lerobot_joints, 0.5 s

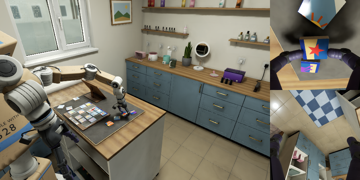R joints 130 17 -97 90 -84 25 51, 440 -133 1249, 27 11 -96, -39 92 0, 126, tips 0 -74 146, 0 74 147. L joints 73 60 -100 58 -58 -5 56, 402 603 875, 12 17 -98, -83 56 0, 43, tips 0 30 130, 0 -29 131. Torso joints 594. Base. Camera 703 -439 1675, -18 86 -47, 98 20 0
{"right_j1.pos": 129.9, "right_j2.pos": 17.3, "right_j3.pos": -96.8, "right_j4.pos": 89.6, "right_j5.pos": -83.9, "right_j6.pos": 24.6, "right_j7.pos": 51.4, "right_grip.pos": 100, "right_thumb_x.pos": 0.0, "right_thumb_y.pos": -74.4, "right_thumb_z.pos": 146.1, "right_index_x.pos": 0.0, "right_index_y.pos": 73.7, "right_index_z.pos": 146.7, "left_j1.pos": 73.4, "left_j2.pos": 60.1, "left_j3.pos": -99.9, "left_j4.pos": 58.2, "left_j5.pos": -57.5, "left_j6.pos": -4.6, "left_j7.pos": 55.8, "left_grip.pos": 34, "left_thumb_x.pos": 0.0, "left_thumb_y.pos": 29.9, "left_thumb_z.pos": 130.4, "left_index_x.pos": 0.0, "left_index_y.pos": -29.4, "left_index_z.pos": 131.0, "t1.pos": 594.3, "forward.pos": 0.0, "left.pos": 0.0, "turn_left.pos": 0.0}

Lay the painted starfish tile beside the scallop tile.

{"right_j1.pos": 129.8, "right_j2.pos": 17.4, "right_j3.pos": -96.9, "right_j4.pos": 89.5, "right_j5.pos": -83.9, "right_j6.pos": 24.6, "right_j7.pos": 51.2, "right_grip.pos": 100, "right_thumb_x.pos": 0.0, "right_thumb_y.pos": -74.4, "right_thumb_z.pos": 146.1, "right_index_x.pos": 0.0, "right_index_y.pos": 73.6, "right_index_z.pos": 146.7, "left_j1.pos": 71.3, "left_j2.pos": 87.7, "left_j3.pos": -99.8, "left_j4.pos": 99.3, "left_j5.pos": -52.3, "left_j6.pos": -13.3, "left_j7.pos": 39.4, "left_grip.pos": 22, "left_thumb_x.pos": 0.0, "left_thumb_y.pos": 21.7, "left_thumb_z.pos": 127.6, "left_index_x.pos": 0.0, "left_index_y.pos": -16.5, "left_index_z.pos": 127.1, "t1.pos": 594.3, "forward.pos": 0.0, "left.pos": 0.1, "turn_left.pos": 0.0}
